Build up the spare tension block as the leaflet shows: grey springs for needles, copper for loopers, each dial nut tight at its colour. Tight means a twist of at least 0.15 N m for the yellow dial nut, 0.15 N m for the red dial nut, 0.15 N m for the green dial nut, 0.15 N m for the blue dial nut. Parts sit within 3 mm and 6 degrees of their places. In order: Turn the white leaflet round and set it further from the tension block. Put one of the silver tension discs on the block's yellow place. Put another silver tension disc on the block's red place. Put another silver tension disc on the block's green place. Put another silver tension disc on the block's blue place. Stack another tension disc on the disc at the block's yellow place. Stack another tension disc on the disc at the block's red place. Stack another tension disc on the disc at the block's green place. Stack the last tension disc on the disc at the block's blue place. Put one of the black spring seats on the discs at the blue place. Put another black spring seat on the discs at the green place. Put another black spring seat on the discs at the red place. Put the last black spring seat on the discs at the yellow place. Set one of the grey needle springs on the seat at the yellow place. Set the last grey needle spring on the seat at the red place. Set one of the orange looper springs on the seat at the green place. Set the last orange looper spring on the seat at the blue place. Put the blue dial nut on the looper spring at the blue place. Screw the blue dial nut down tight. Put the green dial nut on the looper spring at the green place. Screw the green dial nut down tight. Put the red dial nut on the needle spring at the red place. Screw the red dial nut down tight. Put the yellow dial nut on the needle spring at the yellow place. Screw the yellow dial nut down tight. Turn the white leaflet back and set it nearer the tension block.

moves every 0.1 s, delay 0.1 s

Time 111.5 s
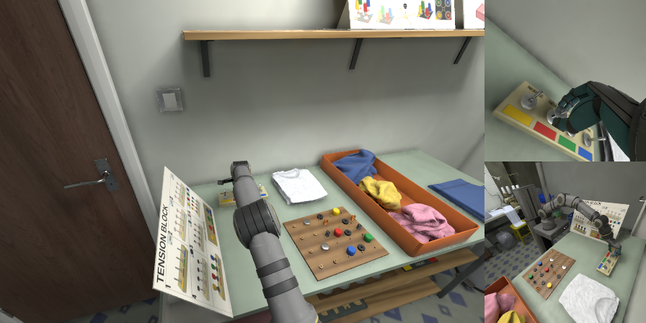C534 R496653426500600500495500600021t512523604i520557606m505557605e510586325

R500513500
R500514500
R500512500
R501508500
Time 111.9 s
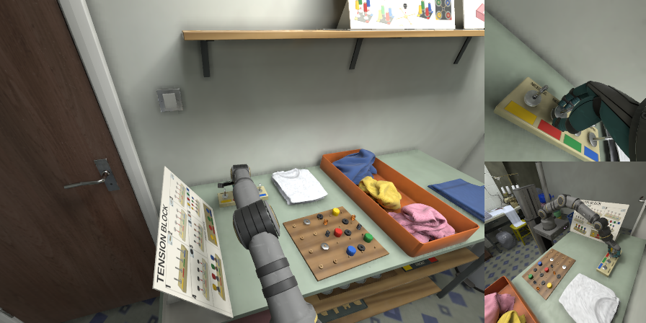C534 R496657426500600500495500600021t512523604i520557606m505557605e509588325

hold
hold
hold
R500500500500499500500t501507498i500495499m500497499
Rt500502500i500498500m500499500
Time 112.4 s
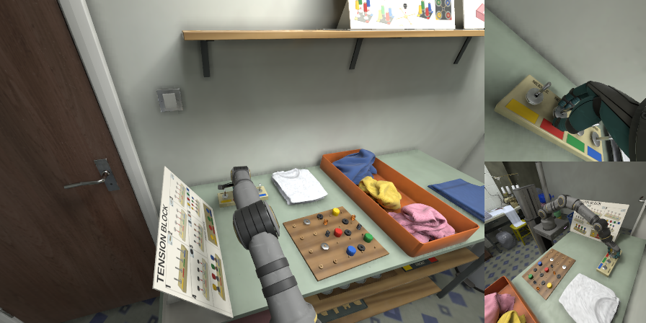C534 R497659426500600500495500600021t512523604i520557606m505557605e509589326

R500500500500498500500t500499500i500501500m500501500
R501497500500498500500t500499500i499502500m500501500
R501487500500498500500t500498500i499502500m500502500
R501474500t500498500i500502500m500503500
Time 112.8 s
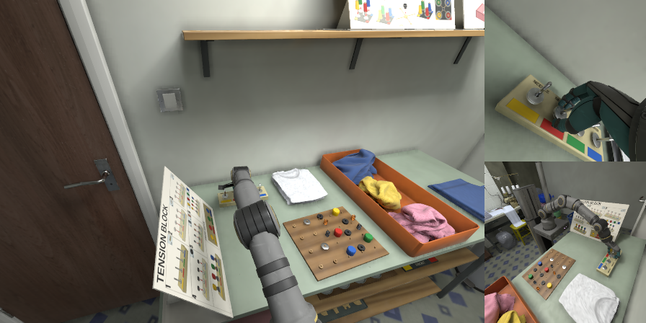C534 R496659426500600500494500600024t512521605i520558606m505559605e510589326

R502460499500501500500t500494500i500505500m500506500
R507451496500503500500m500504500
R522454489500505500500m500502500
R540462481500506500500
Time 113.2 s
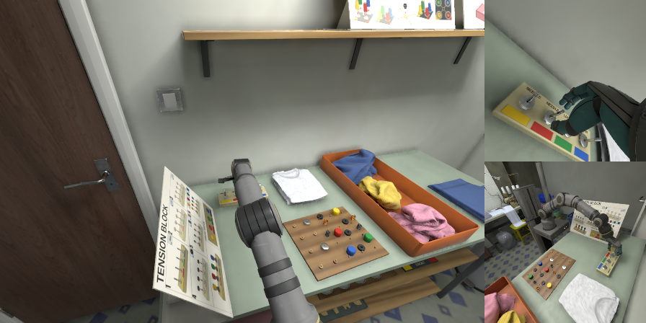C534 R497649426500600500494500600034t512517605i520563606m505564605e511584324

R554475474500506500500
R562485470499506500500
R564493468499506500500t501500500
R565497467499507500500
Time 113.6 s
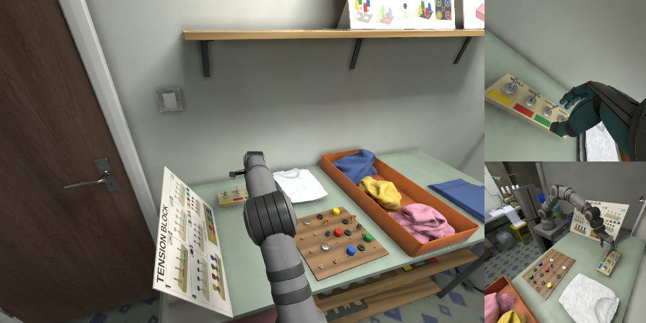C534 R512638419500600501500499600036t512515605i520564606m505564605e516572316

R564499466499507500500
R563500464499507500500
R561500461499507499500
R559500459500507499500
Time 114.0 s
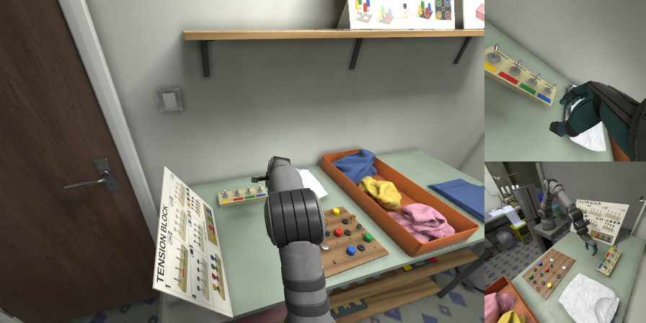C534 R533638407499600500508500600036t513515605i520564606m505564605e524563308

R556500455500506500500
R554500453500506500500
R552500449499507500500
R549500447499507500500
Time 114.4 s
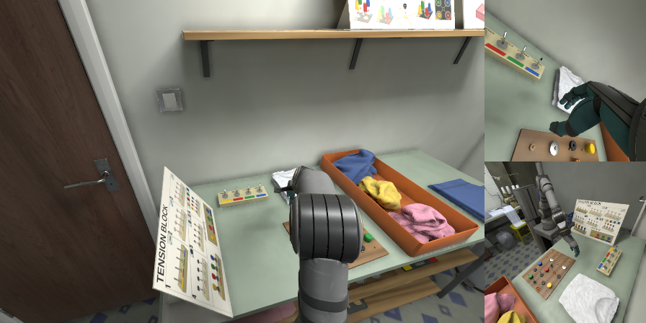C534 R551638393500600501515499599036t513515605i520564606m505564605e531557299

R546500445499507500500
R544502445499506500500
R540511450499506500500
R534521457499506500500
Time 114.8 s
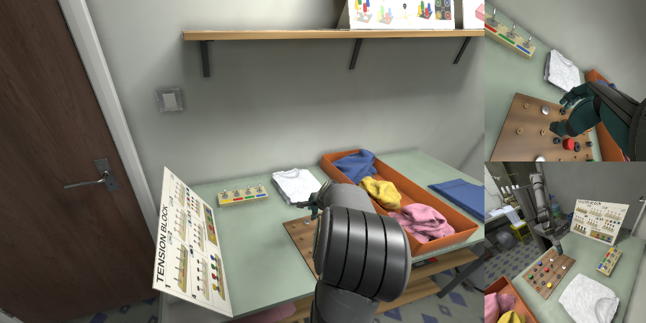C534 R567638375500600501523499597036t513515605i520564606m505564605e535553287

R525530469499505500500
R516533480
R509531490499502499500
R505526495
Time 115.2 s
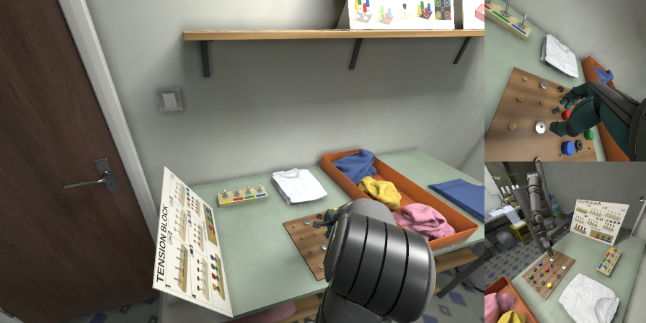C534 R576646363499600500528500596036t513515605i520564606m505564605e537552284

R502517498
hold
hold
hold
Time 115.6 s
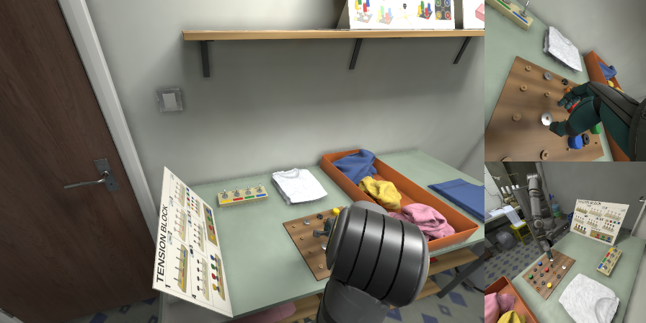C534 R577652362500600500529500596036t513515605i520564606m505564605e539553288

hold
hold
hold
R499500501
R499500502
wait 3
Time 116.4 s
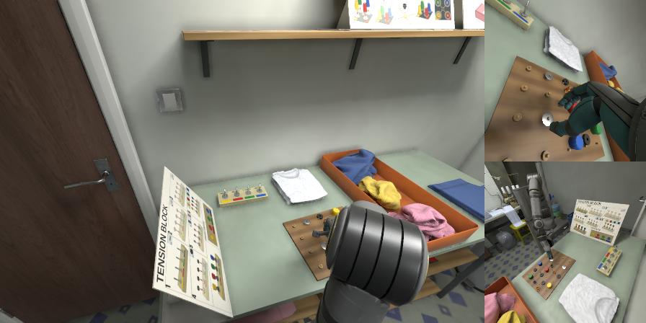C534 R577653362500600500529500596036t513515605i520564606m505564605e539553288

hold
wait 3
R500509500
R501518500
R501524500e509506516
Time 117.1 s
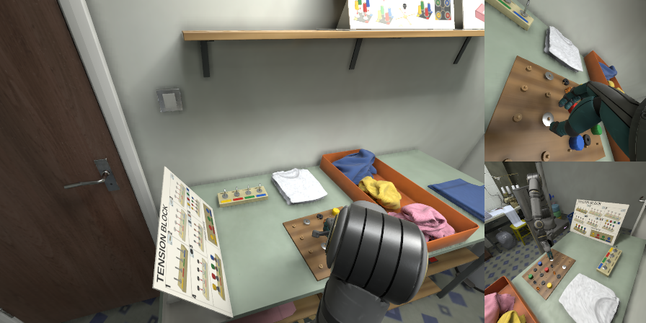C534 R576654362500600500529500596036t513515605i520564606m505564605e539553288

R501524501
R500520501
R500516500
R500510500
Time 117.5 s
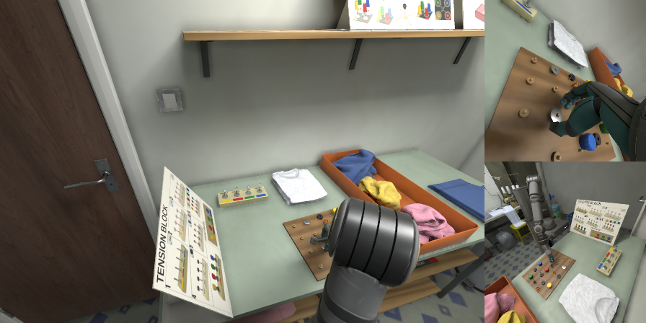C534 R577662362500600500529500596036t513515605i520564606m505564605e542556293

hold
hold
hold
hold
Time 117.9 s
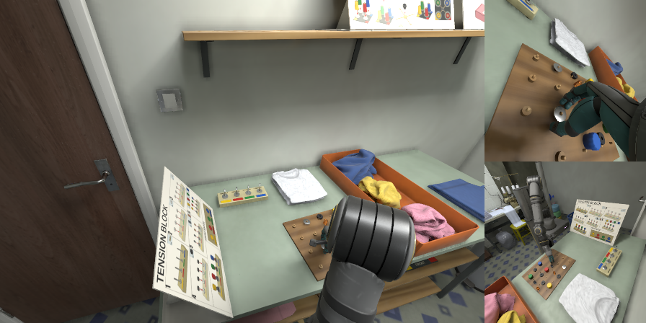C534 R577664362500600500529500596036t513515605i520564606m505564605e543556295

Rt500503500i500496500m500497500
Rt500505500i500494500m500495500
Rt500505500i500493500m500495500
Rt500505500i500494500m500495500
Rt500504500m500495500
